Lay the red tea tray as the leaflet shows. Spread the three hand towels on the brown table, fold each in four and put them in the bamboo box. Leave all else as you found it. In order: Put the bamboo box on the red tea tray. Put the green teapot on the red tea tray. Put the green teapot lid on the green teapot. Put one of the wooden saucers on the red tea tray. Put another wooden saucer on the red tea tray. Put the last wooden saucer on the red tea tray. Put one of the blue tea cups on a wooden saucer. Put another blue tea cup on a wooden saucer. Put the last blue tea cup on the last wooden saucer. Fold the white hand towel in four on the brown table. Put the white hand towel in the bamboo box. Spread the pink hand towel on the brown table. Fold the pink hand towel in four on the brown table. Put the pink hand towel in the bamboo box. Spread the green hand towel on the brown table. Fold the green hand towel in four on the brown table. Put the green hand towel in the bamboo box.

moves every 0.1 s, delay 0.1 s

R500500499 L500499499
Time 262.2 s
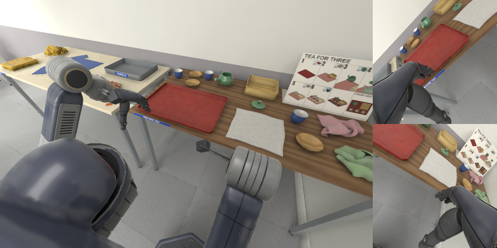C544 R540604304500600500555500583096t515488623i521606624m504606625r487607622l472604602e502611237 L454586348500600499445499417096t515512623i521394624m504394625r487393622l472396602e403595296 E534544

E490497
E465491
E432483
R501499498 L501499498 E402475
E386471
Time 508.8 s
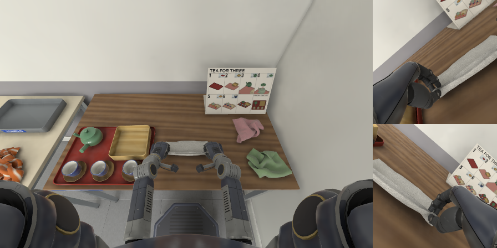C554 R529677329491597523487476596003t517541623i524559625m508559625r490543556l478542551e535624217 L474677329508597523489524403001t517457622i524440625m505441625r490457556l478458551e471623217 E500554

R500508484504500501500 L500508485504500499500
R501509485504500501500 L500509485504500499500
R501509485503500500500 L500509485504500500500
R501508486503500500500 L500508486503500500500
R500506488503500500500 L499506488503500500500
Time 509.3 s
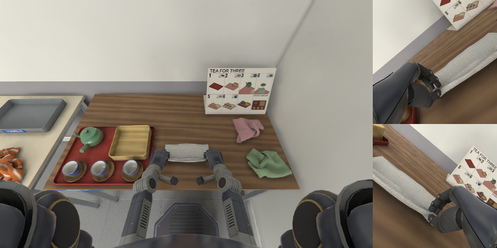C554 R529682322490595530487469594003t517541623i524559625m508559625r490543556l478542551e538620209 L474682321509595530489531406001t517456622i524440625m505441625r490457556l478458551e465620208 E500554

R500505491503500500500 L499505490
R501504494 L499504493501500500500m501513494
R501502496 L499502496501500500500
Lm500513494
R501500499
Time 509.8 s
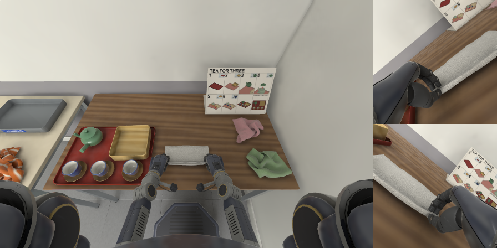C554 R529684318490594533487466593003t517541623i524559625m508559625r490543556l478542551e544619205 L473684318509594533489534407001t518456622i524439625m507441625r490457556l478458551e460619204 E500554

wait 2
Rt500518493i498489496m498489495 Lt500483492i498512496m500511495
R500499499t500513495i498491497m498491496 L500499500t500487495i498510497m500509496
Rt500512495i498492497 Lt500488495i498509497
Rt499505498i499495498m499495497r500498504l501499503 L500499499t499496498i499506498m500505498r500501502l501502502
Rt498496500i500498499m499499499r500497508 Lt498505500i499502499m500501499r500502507l501502506
R500499499t498493501i500501500m500501500r500498506l501498507 Lt497509502i500501500m500499500r500502508l501502507
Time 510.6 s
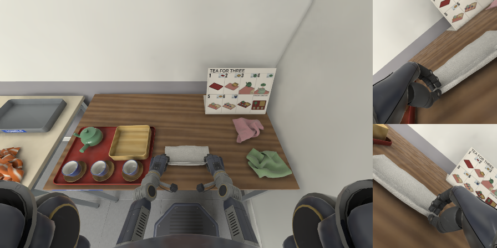C554 R529684318490594533487466593004t517541623i524560625m507559626r490543556l478541552e544619205 L474684317509594533489534406002t518457623i524439626m506441625r490457557l478459551e460618204 E500554

Rt498493501i500501500 Lt497509502
Rt498495501r500500502 L500499500t498507501r500501503l500501503
Rt499495501i500503500m500504500r500500502l500500502 Lt499505500i500497500m500497500r500500502
Rt500497500r500500502 Lr500500502l500500501
Rr500500502 Lt500501500r500500501
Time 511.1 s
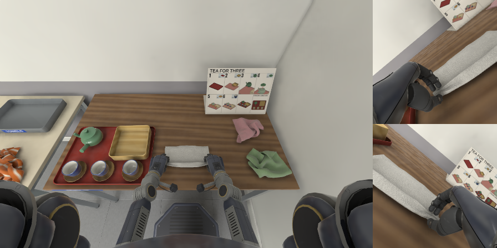C554 R529684318490594533487466593014t515532625i524561625m507560625r490541564l479539559e544619204 L473683317509594533489534407013t515468624i524440626m506439625r490460565l479461559e460618204 E500554

Rt501500500
R500499499t500498500i500503500m500503500 L500499499t500503500i500497500m500497500
hold
Rt500498500
L500500499
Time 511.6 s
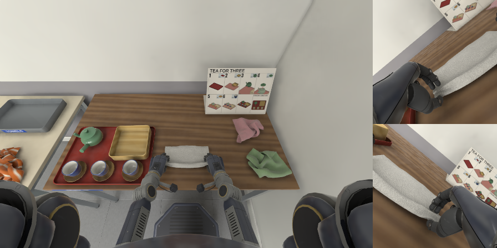C554 R529683318490594533487466593021t515529624i524565625m507565625r490541566l479539559e544619204 L473683317509594533489534407021t515472624i524435626m506435625r490460566l479461560e460618203 E500554

Rt500497500i500503500m500503500 Lt501503500i500497500m500497500
R500499499t500497500 L500499499
hold
hold
Rt500496500i500503500m500503500 Lt500503500i500497500m500497500
L500500499
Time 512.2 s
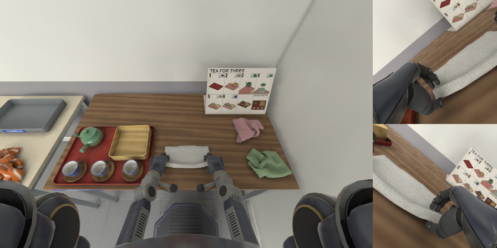C554 R529683318490594533487466593028t515525624i524569625m507569625r490541566l479539559e544619204 L473683317509594533489534407028t515475624i524432626m506432625r490460566l479461560e460618203 E500554

R500499499
Lm500499500
R500500499t500497500i500503500m500503500 Lt500503500i500497500m500496500
L500499499t500503500
Li500497500
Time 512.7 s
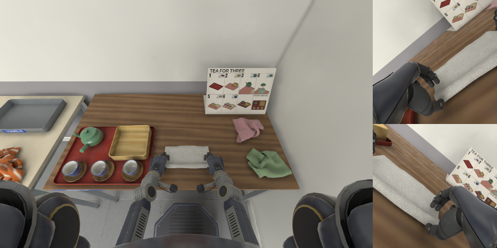C554 R529683317490594533487466593037t515521624i524573625m507573625r490541566l479539559e544618204 L473683317509594533489534407036t515479624i524428626m506427625r490460566l479461560e460618203 E500554

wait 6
L501500500
hold
L500500500
hold
R500499499
R500496497 L500497498
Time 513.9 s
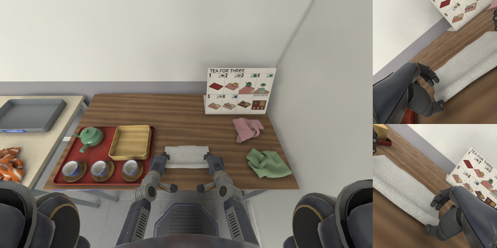C554 R529683317490594533487466593040t514520624i524574625m507574625r490541566l479539559e544618204 L474683317509594533489534407040t515480624i524426626m506425625r490460566l479461560e460618203 E500554

R500492495 L500494496
R501487494 L499491494
R502483493t501498500i500501500m500501500 L499488494t500501500
R506481498499499500500 L499486494
R510482505497498499500t500497500i500503500m500503500 L499485495499501501500t500502500i500498500m500498500
